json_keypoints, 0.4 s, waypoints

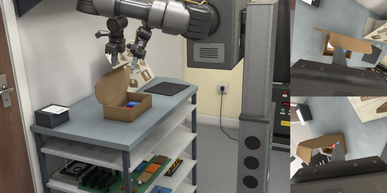R 592 -227 183, 8 57 -81, 1 -82 -58, 0. L 539 51 274, 29 -20 -93, 0 -98 21, 0. Base. Camera -297 1376 628, 43 -84 -32, -90 -44 -5
{"right": {"points": [582.1, -295.7, 281.2, 592.1, -218.6, 189.3, 592.3, -234.9, 177.7]}, "left": {"points": [503.4, 75.0, 386.5, 538.6, 41.2, 276.4, 538.7, 60.7, 272.2]}, "base": [0.0, 0.0, 0.000]}

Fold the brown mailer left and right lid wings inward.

{"right": {"points": [581.4, -292.7, 281.4, 591.4, -215.8, 189.3, 591.6, -232.1, 177.9]}, "left": {"points": [541.6, 200.9, 366.4, 561.5, 140.3, 264.2, 561.5, 158.3, 255.5]}, "base": [-0.1, 0.0, 0.000]}
